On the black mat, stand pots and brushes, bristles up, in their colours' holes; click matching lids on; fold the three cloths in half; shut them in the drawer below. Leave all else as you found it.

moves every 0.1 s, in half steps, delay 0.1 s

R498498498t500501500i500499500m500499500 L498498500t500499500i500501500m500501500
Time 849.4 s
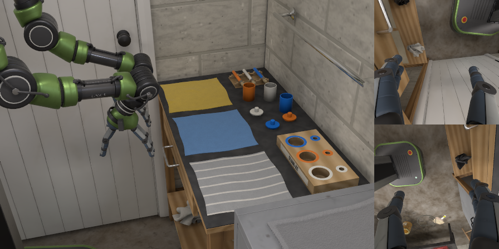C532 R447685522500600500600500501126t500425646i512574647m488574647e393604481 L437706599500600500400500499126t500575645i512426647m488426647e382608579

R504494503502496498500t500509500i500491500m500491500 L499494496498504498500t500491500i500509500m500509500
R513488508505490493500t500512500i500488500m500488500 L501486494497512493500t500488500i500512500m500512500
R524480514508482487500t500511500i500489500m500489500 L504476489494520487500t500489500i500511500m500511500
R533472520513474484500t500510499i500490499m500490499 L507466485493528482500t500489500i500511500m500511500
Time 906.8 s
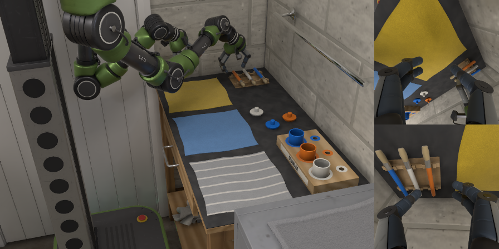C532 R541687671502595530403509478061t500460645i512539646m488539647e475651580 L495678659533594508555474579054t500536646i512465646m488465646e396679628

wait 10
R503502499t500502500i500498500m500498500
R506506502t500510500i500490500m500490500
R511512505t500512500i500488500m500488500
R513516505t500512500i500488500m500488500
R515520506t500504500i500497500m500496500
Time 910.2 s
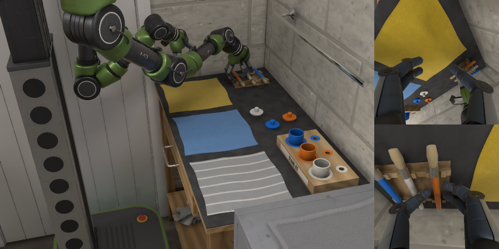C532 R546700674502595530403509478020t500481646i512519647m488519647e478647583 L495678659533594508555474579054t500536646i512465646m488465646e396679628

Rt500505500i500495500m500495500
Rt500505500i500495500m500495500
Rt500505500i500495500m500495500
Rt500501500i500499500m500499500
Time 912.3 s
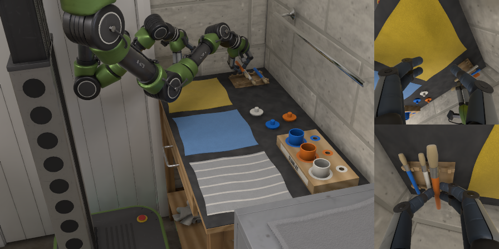C532 R548686668518590539406528479007t500488645i512512647m488512646e473658573 L495678658533594508556474579054t500536646i512465646m488465646e396679628

R517468444511498459500
R519466441508498460500
R523468436506498461500
R524470432504498460500
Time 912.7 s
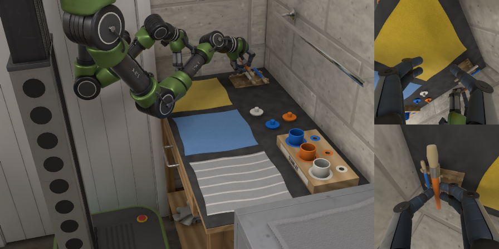C532 R552680659537581545416550480007t500488645i512512647m488512646e466666563 L495678658533594508555474579054t500536646i512465646m488465646e396679628

R524476428500500459500
R523480425497500460500
R525484421494500458500
R525488419491498459500
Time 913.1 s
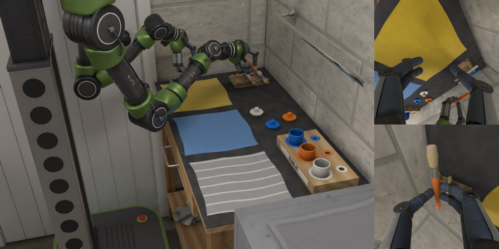C532 R557676647555570546430568479007t500488645i512512647m488512646e461672553 L495678658533594508555474579054t500536646i512465646m488465646e396679628

R527490416488498460500
R527490416486500461500
R528490414485500463500
R526492413482500464500
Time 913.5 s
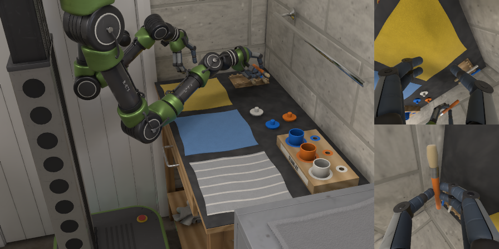C532 R563673631571557542450582473007t500488645i512512647m488512646e455677542 L495678658533594508555474579054t500536646i512465646m488465646e396679628

R526492413481500464500
R528492414480500465500
R528490414477500467500
R528490412476500468500
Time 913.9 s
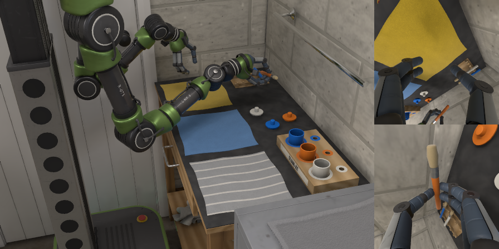C532 R567672618580547537466587464007t500488645i512512647m488512646e452678536 L495678658533594508555474579054t500536646i512465646m488465646e396679628

R529488410475500468500
R531488411474500469500
R529488410471500470500
R528488412470500474500
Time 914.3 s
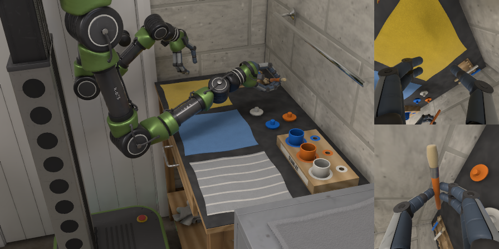C532 R572671603588536531482586452007t500488645i512512647m488512646e449679531 L495678658533594508555474579054t500536646i512465646m488465646e396679628

R528490412467500475500
R528490412466500477500
R529490410466502477500
R531490411465502479500
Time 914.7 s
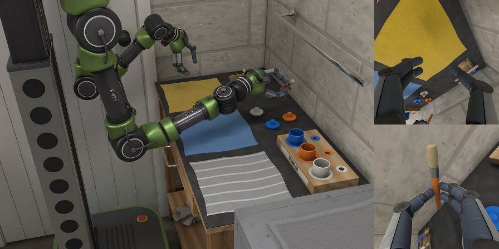C532 R578669588593527525495577436007t500488645i512512647m488512646e447680528 L495678658533594508555474579054t500536646i512465646m488465646e396679628

R531490411465502481500
R531492411463500484500
R529494410462500486500
R529498410462500488500
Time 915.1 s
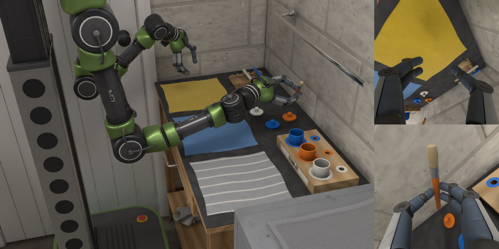C532 R583667573596521520503562422007t500488645i512512647m488512646e448680526 L495678658533594508555474579054t500536646i512465646m488465646e396679628

R531502411462500493500
R531508411461500494500
R531510411460500498500
R530512413459498500500
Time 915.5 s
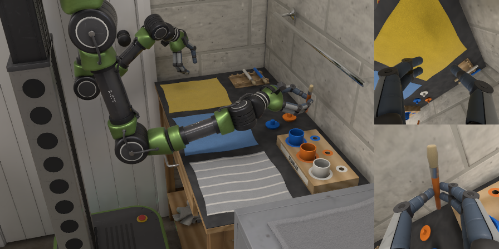C532 R589668558597519516506542410007t500488645i512512647m488512646e451679525 L495678658533594508555474579054t500536646i512465646m488465646e396679628

R530512413460498503500
R530514413461498505500
R530516413463498506500
R527516420465498507500
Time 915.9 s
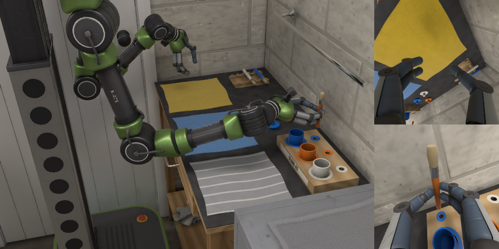C532 R595671541596524511507517402007t500488645i512512647m488512646e459678522 L495678658533594508555474579054t500536646i512465646m488465646e396679628

R524522432469498506500
R517530455480498507500i500490496
R512534477490500504500
R504528491
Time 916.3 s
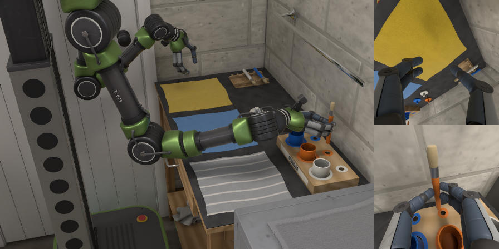C532 R599674531596528509508502400007t500488645i512512647m488512646e464676520 L495678658533594508555474579054t500536646i512465646m488465646e396679628

hold
hold
hold
hold
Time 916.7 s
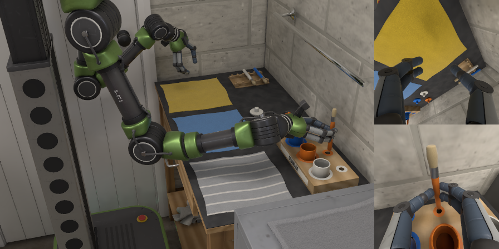C532 R600678529595529508508500400007t500488645i512512647m488512646e464676520 L495678658533594508555474579054t500536646i512465646m488465646e396679628

hold
hold
R498498504
hold
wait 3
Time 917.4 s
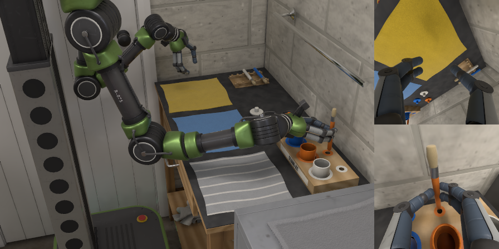C532 R600678530595529508508500400007t500488645i512512647m488512646e464676520 L495678658533594508555474579054t500536646i512465646m488465646e396679628

R496498500
R494500500
R494502500499500502500
R494506500
R496506500
R496508500
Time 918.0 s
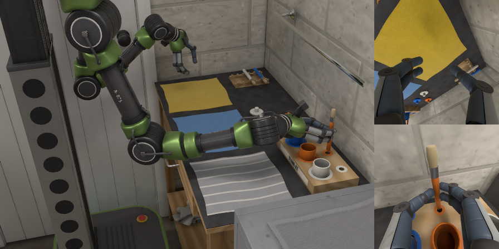C532 R599679530595530508508500400007t500488645i512512647m488512646e463676520 L495678658533594508555474579054t500536646i512465646m488465646e396679628

R497506501
R498506499
R498508499
R498510499
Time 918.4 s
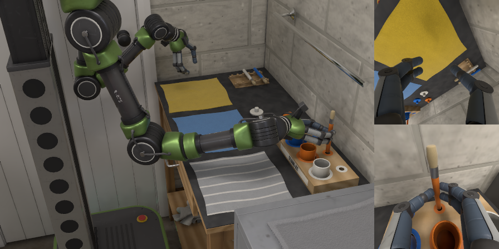C532 R599680530595530508508500400007t500488645i512512647m488512646e463677520 L495678658533594508555474579054t500536646i512465646m488465646e396679628

R497512501
R497512501
R497512501
R498512499
